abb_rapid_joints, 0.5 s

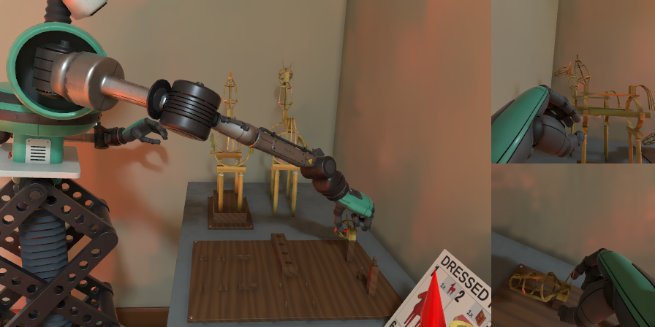R joints 84 46 -106 56 80 -22 48, 693 -371 99, 17 25 -95, 93 -35 7, 29, tips 15 16 124, 15 78 125, 6 44 74, -9 40 66, -22 39 59. L joints -45 15 24 129 144 -40 -78, 337 238 220, 60 -73 -33, -65 -20 -74, 13, tips 15 -33 124, 21 -61 125, 4 -61 125, -12 -62 122, -28 -63 109. Torso joints 253. Base. Camera 42 -1172 524, 39 88 -26, 92 -39 4
T_ROB_R: MoveAbsJ [84.3,46.4,-105.7,55.5,79.5,-22.2,48.4], vmax, fine, tool0;
T_ROB_R: g_MoveTo 29.2;
T_ROB_R: Set_thumb [15.1,16.4,124.5];
T_ROB_R: Set_index [15.2,77.6,125.4];
T_ROB_R: Set_middle [6.0,43.6,74.1];
T_ROB_R: Set_ring [-9.5,39.8,66.2];
T_ROB_R: Set_little [-21.5,39.1,59.1];
T_ROB_L: MoveAbsJ [-44.7,15.2,23.7,128.6,143.8,-40.1,-78.3], vmax, fine, tool0;
T_ROB_L: g_MoveTo 13.3;
T_ROB_L: Set_thumb [15.3,-32.8,124.2];
T_ROB_L: Set_index [20.9,-61.0,125.4];
T_ROB_L: Set_middle [4.1,-61.1,125.1];
T_ROB_L: Set_ring [-12.5,-61.6,121.8];
T_ROB_L: Set_little [-27.7,-63.4,109.3];
Set_torso [253.0];
Set_base [0.0,0.0,0.0];

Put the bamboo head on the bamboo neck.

T_ROB_R: MoveAbsJ [82.2,44.8,-105.7,52.8,80.2,-20.3,47.7], vmax, fine, tool0;
T_ROB_R: Set_thumb [15.2,16.5,124.5];
T_ROB_R: Set_middle [5.8,43.9,74.0];
T_ROB_R: Set_ring [-9.5,39.8,66.3];
T_ROB_R: Set_little [-21.3,38.9,58.6];
T_ROB_L: g_MoveTo 13.4;
T_ROB_L: Set_thumb [15.4,-32.5,124.3];
T_ROB_L: Set_middle [4.1,-60.9,124.4];
T_ROB_L: Set_ring [-12.5,-60.9,121.8];
